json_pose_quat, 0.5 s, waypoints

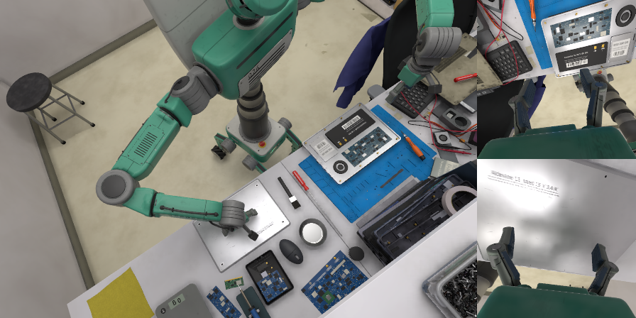R 371 -485 785, -1 0 -100, -26 -97 0, 116. L 532 187 986, 0 1 -100, -25 -97 -1, 76. Base. Camera 544 -502 1767, -33 20 -92, 74 66 -12
{"right": {"position": [0.371, -0.485, 0.785], "rotation": [0.002, -0.991, 0.132, 0.004], "gripper": 0.116}, "left": {"position": [0.532, 0.187, 0.986], "rotation": [0.004, -0.992, 0.127, 0.000], "gripper": 0.076}, "base": [0.000, 0.000, 0.000]}

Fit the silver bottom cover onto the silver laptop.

{"right": {"position": [0.367, -0.483, 0.752], "rotation": [0.002, -0.991, 0.132, 0.002]}, "left": {"position": [0.509, 0.115, 0.956], "rotation": [0.001, -0.993, 0.122, 0.001], "gripper": 0.018}}
